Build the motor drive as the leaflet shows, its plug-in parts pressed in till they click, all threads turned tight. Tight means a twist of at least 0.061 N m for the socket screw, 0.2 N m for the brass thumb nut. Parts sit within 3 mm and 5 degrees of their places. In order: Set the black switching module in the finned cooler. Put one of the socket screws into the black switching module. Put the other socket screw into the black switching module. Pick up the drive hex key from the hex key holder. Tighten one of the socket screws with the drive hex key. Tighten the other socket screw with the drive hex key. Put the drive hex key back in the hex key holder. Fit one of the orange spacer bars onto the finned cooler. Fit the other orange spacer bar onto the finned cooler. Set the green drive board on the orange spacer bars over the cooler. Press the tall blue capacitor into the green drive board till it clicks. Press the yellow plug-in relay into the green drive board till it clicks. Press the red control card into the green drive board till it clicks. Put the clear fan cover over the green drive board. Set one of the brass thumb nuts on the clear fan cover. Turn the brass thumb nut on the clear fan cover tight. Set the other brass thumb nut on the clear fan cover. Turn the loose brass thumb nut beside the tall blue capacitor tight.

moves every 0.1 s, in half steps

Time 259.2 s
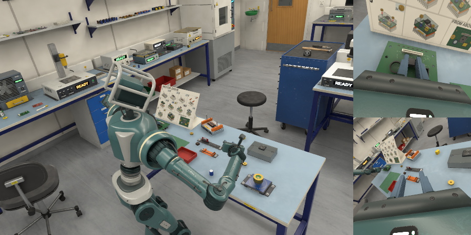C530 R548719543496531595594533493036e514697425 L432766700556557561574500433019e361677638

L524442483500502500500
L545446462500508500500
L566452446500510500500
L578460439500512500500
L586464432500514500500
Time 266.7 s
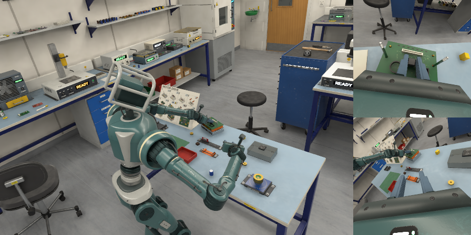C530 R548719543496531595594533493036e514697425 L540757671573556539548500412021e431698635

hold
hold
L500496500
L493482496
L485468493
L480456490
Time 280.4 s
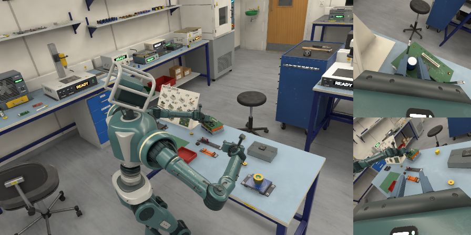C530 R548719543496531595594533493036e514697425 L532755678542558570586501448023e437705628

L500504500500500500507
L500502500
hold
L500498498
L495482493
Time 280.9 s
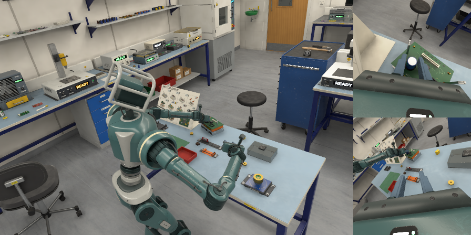C530 R548719543496531595594533493036e514697425 L532756678542558570586501448030e437705628

L491464486
L488452481
L488450481
L491458484
L494470489
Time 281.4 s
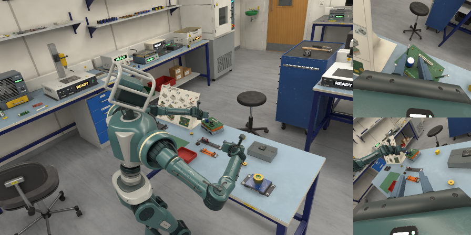C530 R548719543496531595594533493036e514697425 L529745674542558570586501448030e432702633

L497484495
hold
hold
hold
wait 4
L500486500500500500503
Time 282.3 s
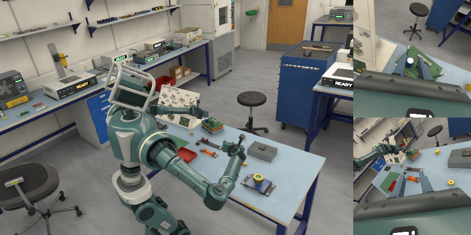C530 R548719543496531595594533493036e514697425 L529743673542558570586501448030e431701634

L500470500500500500504
L500460500
L500460500
L500468500
L500478500
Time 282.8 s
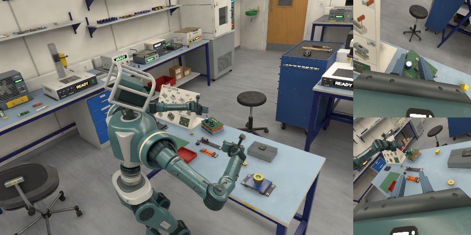C530 R548719543496531595594533493036e514697425 L528734673542558570586501448034e431698635

L500488500
hold
hold
hold
B500499496
B501497484
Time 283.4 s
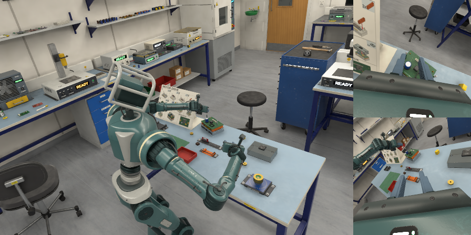C530 R548719542497531595594533493036e514697425 L530733672542558570585501448034e431697635

B503494467
L502500498 B504491451
B505488439
B506487432
B506487429
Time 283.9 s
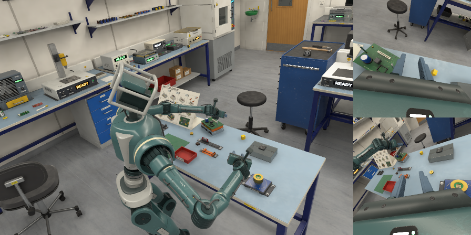C530 R556719512516531594591533474036e500697406 L564733643555558560573501432034e456697628

B505487431
B504488438
B504490449
B503494464
B502497482
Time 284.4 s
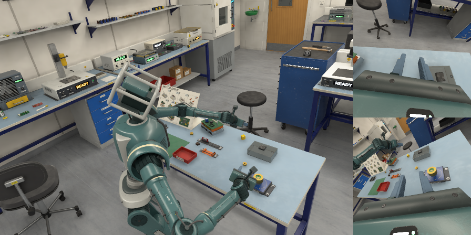C530 R557720483533531589584533458036e481697388 L589733610565558549559501420034e484697614

B501499490
B503498483
B505495465
B508492448
B509491437
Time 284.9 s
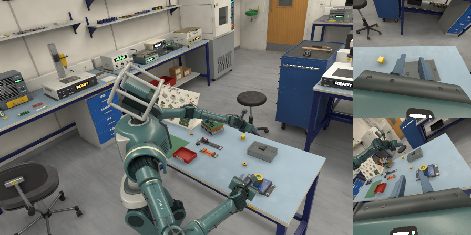C530 R556719466543531585579533448036e471697381 L603733589571558541550501413034e496697606

B510490430
B510490429
B510490432
B509491440
B507493452
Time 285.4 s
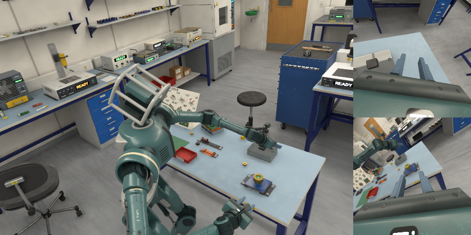C530 R548719432562531572565533431036e445697370 L623733540578558523528501404034e523697582

B504496468
B502498486
hold
hold
hold
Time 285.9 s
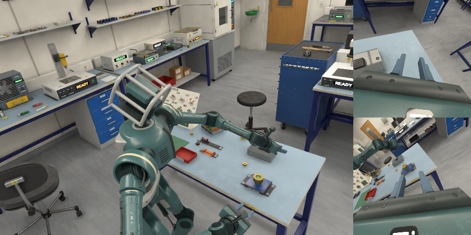C530 R546719427564531570562533429036e438697368 L625733532579558520524501403034e529697575

hold
hold
hold
L492506521499498504500
L485512544498498508500
L475522570496496511500
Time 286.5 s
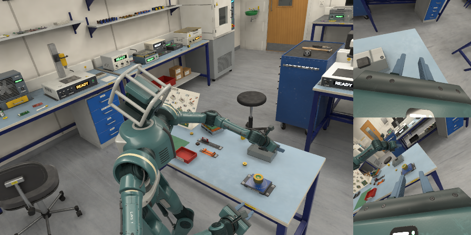C530 R546719427564531570562533429036e439697368 L622734538577560520525501403034e528697579

L470526586495496513500
L466530595494494517500
L466528597494494517500
L464530597494494517500
L464530597494496517500
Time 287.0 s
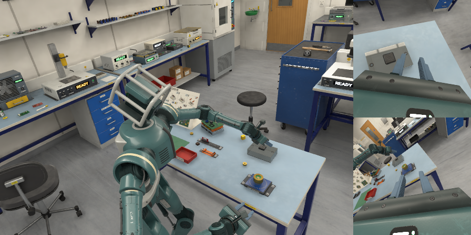C530 R546719427564531570562533429036e438697368 L613742562566572520530500404034e519696596

L464530597494496517500
L464528597495494515500
L464528597495494515500
L464528595492494517500
L464528597494494517500
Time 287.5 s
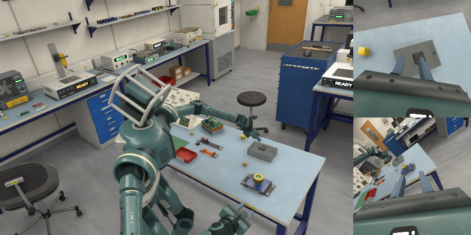C530 R546719427564531570562533429036e438697368 L605749585556581519534499406034e508692609

L464528597494494517500
L464530597494496517500
L464528597494494517500
L464528595495494515500
L465526591495494515500
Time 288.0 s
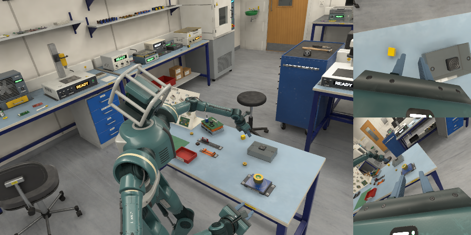C530 R546719427564531570562533429036e438697368 L594757612541590516539499408034e501689616

L469524581495496513500
L476518567496498511500
L482512547498498510500
L488508530499498506500
L493506513
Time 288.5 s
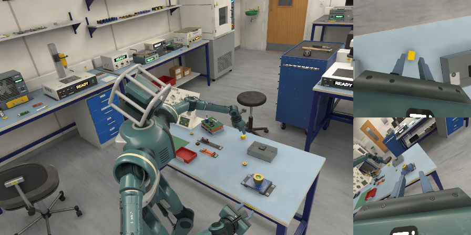C530 R546719427564531570562533429036e438697368 L589761626533593514541500409034e499689617

hold
L500500500
hold
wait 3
L504518499500496502500
L506536499500492502500
